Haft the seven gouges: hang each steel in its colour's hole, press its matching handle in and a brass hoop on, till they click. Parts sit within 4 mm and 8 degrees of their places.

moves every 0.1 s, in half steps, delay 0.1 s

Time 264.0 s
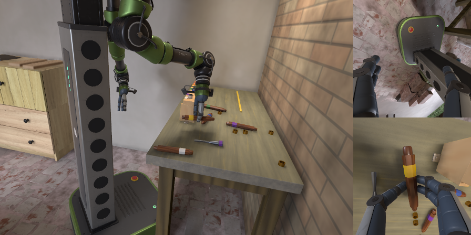C523 R529586464500600510500490600014t500483644i512515646m488515646e463506427 L424622555502592462538464415126t500575645i512426647m488426647e421510538

R536420541540530500500
R535426545540528502500
R533436557543522503500
R528446569544520507500
R524460581545516511500
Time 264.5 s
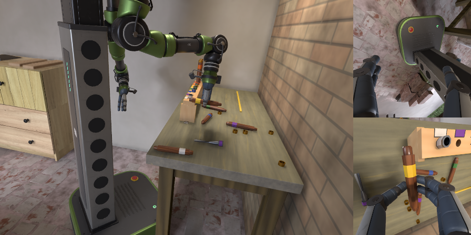C523 R536570474503594535520465591014t500483644i512515646m488515646e461506431 L424622556502592462538464415126t500575645i512426647m488426647e421510538

R518470589545514515500
R510482589544514520500
R503486587541514523500
R496490581538516526500
R493492576536518528500
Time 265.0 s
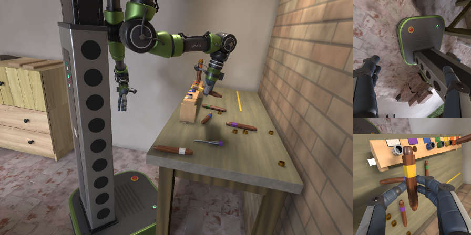C523 R539564491499579561534443575014t500483644i512515646m488515646e467508435 L425622556502592462538464415126t500575645i512426647m488426647e421510538

R490492573534518533500
R488490569532518534500
R488486567532518536500t500527486i500476488
R487484565531516536500
R488480562531516536500
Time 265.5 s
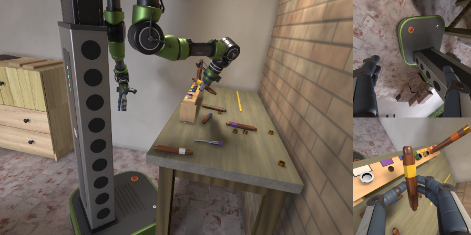C523 R537562507493563578555438555014t500483644i512514646m488515646e473509438 L425622556502592462538464415126t500575645i512426647m488426647e421510538

R487478559529516537500
R489476556527514538500
R488476554525514540500
R491476551525512540500
R491476551524512543500
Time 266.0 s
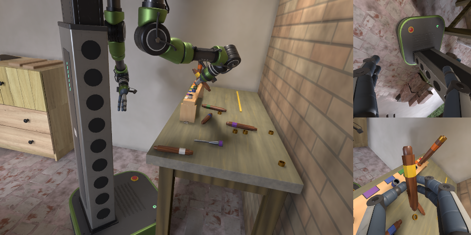C523 R535558519488544589576446537014t500483644i512514646m488515646e478510440 L425622556502592462538464415126t500575645i512426647m488426647e421510538

R493476551524510543500
R494476552524510543500
R495476556526512542500
R495478563525512540500
R495480569525514540500
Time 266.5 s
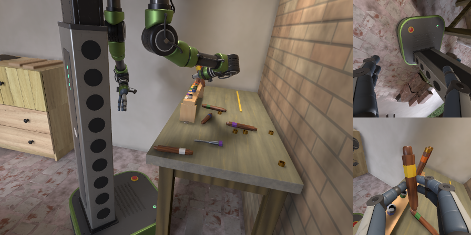C523 R534553530485525596591466523014t500483644i512514646m488515646e484510443 L425622556502592462538464415126t500575645i512426647m488426647e421510538

R496484573525514540500
R497492575523516539500m500476488
R498498572520516538500
R497508558514514531500
R500514538509510522500
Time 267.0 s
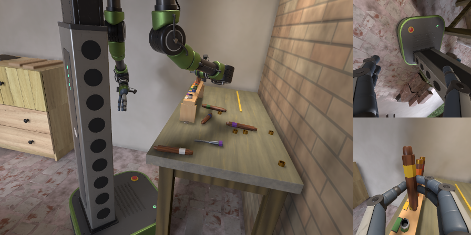C523 R533550544490507599599487511014t500483644i512514646m488515646e491509447 L425622556502592462538464415126t500575645i512426647m488426647e421510538

R500514519504506513500
hold
hold
hold
hold
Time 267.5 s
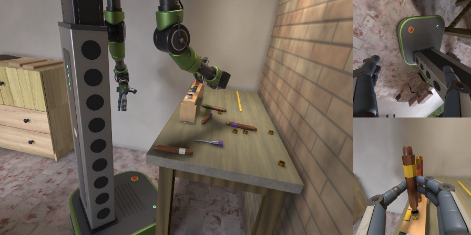C523 R533552550495500600600500505014t500483644i512514646m488515646e494509450 L425622556502592462538464415126t500575645i512426647m488426647e421510538

R498506501
R499512503
R499518503
R499520503
R498522501
R497524499
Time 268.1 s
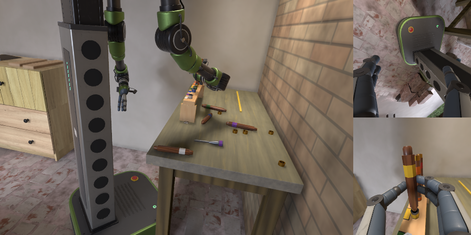C523 R533554551495500600600500505014t500483644i512514646m488515646e495509452 L425622556502592462538464415126t500575645i512426647m488426647e421510538

R497526499t500527487
R499524498
R499524498
R497524497
hold
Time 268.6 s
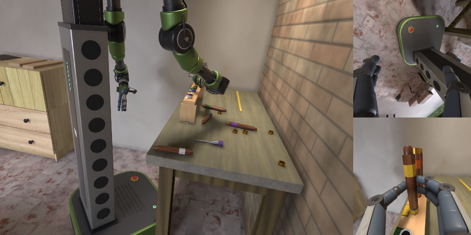C523 R534558551495500600600500505014t500483644i512514646m488514646e499508454 L424622556502592462538464415126t500575645i512426647m488426647e421510538

Rt500529484i500477489m500478490
hold
hold
hold
R497510499t500522490i500482493m500483493
R497506499t500508497i500494498m500494498
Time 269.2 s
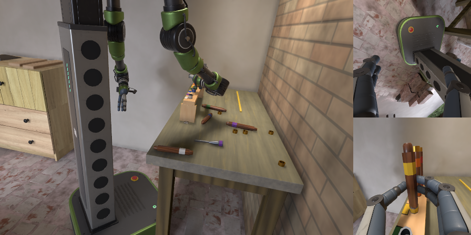C523 R533559551495499600600499505014t500483644i512515646m488515646e500507455 L424622555502592462538464415126t500575645i512426647m488426647e421510538

R497502499t500499500i500501500m500501500
R499498498t500498500i500502500m500502500
Rt500497500i500502500m500502500
R498494494t500496500i500503500m500503500
R498494488t500491501i500508500m500508500
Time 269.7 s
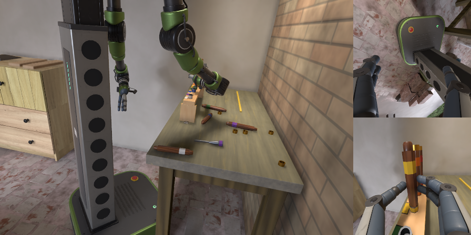C523 R534560551495501600600500505021t500480645i512518647m488518646e499508454 L425622556502592461538464415126t500575645i512426647m488426647e421510538

R498494482t500493501
R500492466t500496501i500506500m500506500
R501492449i500502500m500502500
R507498422495504504500t500501500i500501500m500501500
R508506401490508509500t500501500
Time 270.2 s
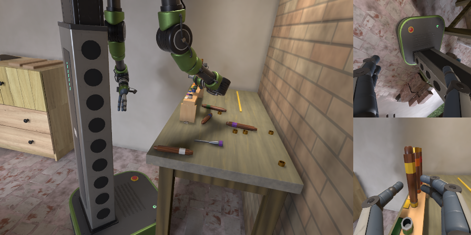C523 R534558545495501600600500505035t500473646i512525647m488525646e496508451 L425622556502592461538464415126t500575645i512426647m488426647e421510538

R510514392482516516500
R510518394478522522500
R509518405472524526500
R509516411471526528500
R509516417469526529500
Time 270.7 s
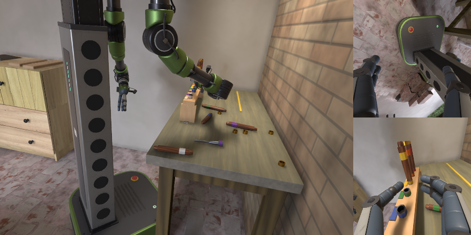C523 R536562525506515599599512492035t500474646i512525647m488525646e484510443 L425622555502592462538464415126t500575645i512426647m488426647e421510538

R508516420467528529500
R508516420467528529500
R508516420467528529500
R510516419469528529500
R510516419469528529500
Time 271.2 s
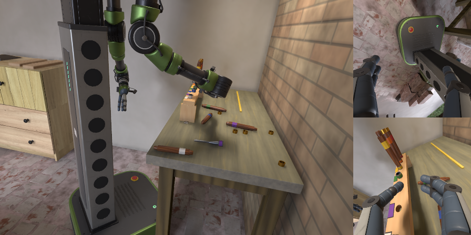C523 R539565509518539590591527470035t500474646i512525647m488525646e471509440 L425622556502592462538464415126t500575645i512426647m488426647e421510538

R510518421469528527500
R510518421469528527500
R510518421467526529500
R512518420467526529500
R512518420467526529500
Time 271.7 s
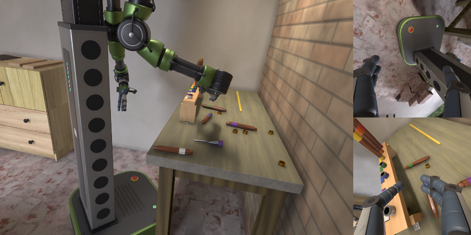C523 R541570493524561576577535447035t500474646i512525647m488525646e463508442 L424622556502592462538464415126t500575645i512426647m488426647e421510538

R512518420467528529500
R512518420467528527500
R512518420467528527500
R511518423467528527500
R513520422469528529500
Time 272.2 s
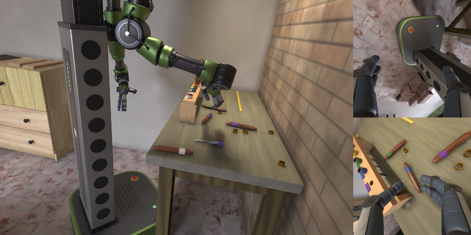C523 R544574477522580555559534427035t500474646i512525647m488525646e461507446 L424622556502592462538464415126t500575645i512426647m488426647e421510538

R513520422469526529500
R515520422467526529500
R513520422467526529500
R513522422467528529500
R513524422467528527500
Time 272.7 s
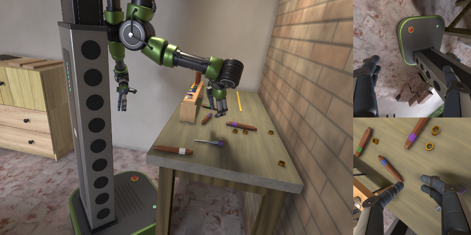C523 R547578461513594533538526411035t500474646i512525647m488525646e465508447 L425622556502592462538464415126t500575645i512426647m488426647e421510538

R513524422467528527500
R512526420467526527500
R515528415469526527500
R515536409472522526500
R516540405477518520500
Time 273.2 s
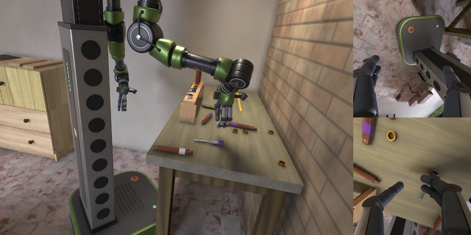C523 R549583447500599512518512402035t500474646i512525647m488525646e472509446 L424622556502592462538464415126t500575645i512426647m488426647e421510538

R510542421485512513500
R506536441
R502524468
R500512485
R498504494498500501500
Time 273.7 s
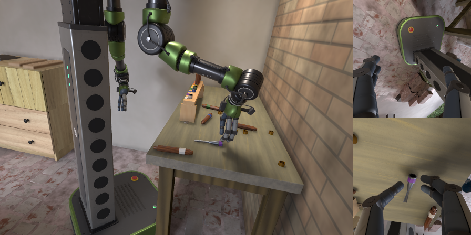C523 R551591432491600503509504400035t500474646i512525647m488525646e481510443 L425622555502592462538464415126t500575645i512426647m488426647e421510538

hold
hold
R498500501
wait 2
R498500501
R499500503
hold
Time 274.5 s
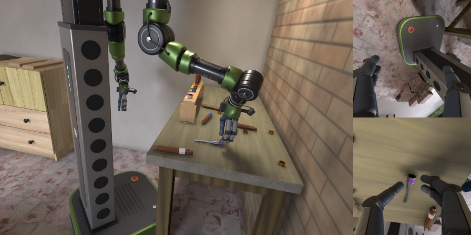C523 R551592432491600502509503400035t500474646i512525647m488525646e481510443 L425622556502592462538464415126t500575645i512426647m488426647e421510538

hold
hold
hold
R498508501
R497518503
R495532504
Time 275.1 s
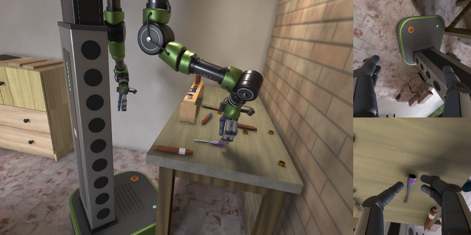C523 R551592432491600502509503400035t500474646i512525647m488525646e481510443 L425622556502592462538464415126t500575645i512426647m488426647e421510538

R495540504501500497500
R495538504
R496530501
hold
hold
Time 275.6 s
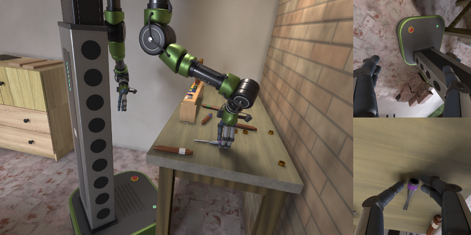C523 R550599433492600503509503400035t500474646i512525647m488525646e483510443 L425622556502592462538464415126t500575645i512426647m488426647e421510538

hold
Rt500505500i500497500m500496500
Rt500512500i500489500m500488500
Rt500512500
Ri500489500m500489500
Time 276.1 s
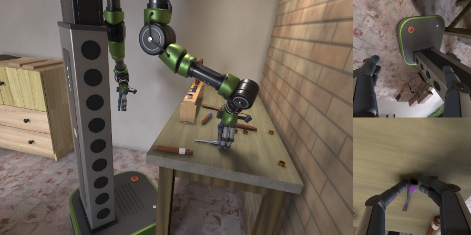C523 R550599433492600502509503400022t500481646i512520646m488519647e483510443 L425622556502592462538464415126t500575645i512426647m488426647e421510538

R498502501t500503500i500496500m500499500
Rt500500499i500496500m500500499
Rt500505498i500499499m500495498
R498502501t500512496i500494498m500489497
Rt500518492i500490496m500484494
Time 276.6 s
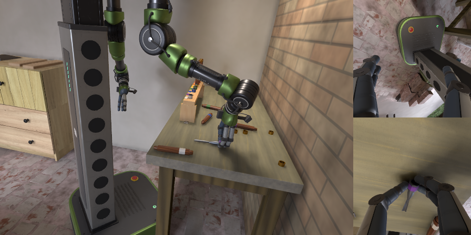C523 R550599433492600502509503400013t500485645i512513646m488517647e483510442 L425622556502592462538464415126t500575645i512426647m488426647e421510538

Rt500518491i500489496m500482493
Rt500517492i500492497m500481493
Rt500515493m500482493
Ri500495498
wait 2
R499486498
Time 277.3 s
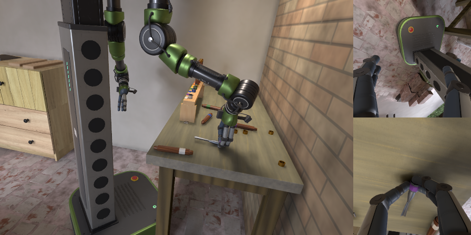C523 R550600433492600502509503400008t500488644i512508644m488517647e483510442 L425622556502592462538464415126t500575645i512426647m488426647e421510538

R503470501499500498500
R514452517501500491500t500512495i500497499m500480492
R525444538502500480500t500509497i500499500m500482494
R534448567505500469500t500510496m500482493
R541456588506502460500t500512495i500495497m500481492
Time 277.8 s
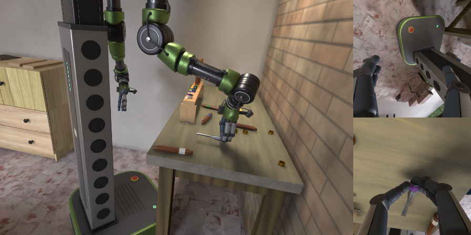C523 R552594435496600503509503400008t500488644i512508645m488518647e480510444 L425622555502592462538464415126t500575645i512426647m488426647e421510538

R542462600508502453500t500514494i500493497m500480492
R544464606511504450500m500479491
R544464606511504448500t500515494i500497499
R547462607511504448500i500499500m500478491
R549464606511502448500
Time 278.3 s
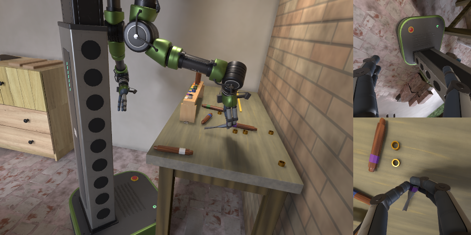C523 R561586454525596507509505401006t500488644i512504643m488518647e467508445 L425622556502592462538464415126t500575645i512426647m488426647e421510538

R551466608509502449500
R546468605508502447500
R535470602506502448500
R517470593504504448500
R499470582503504449500
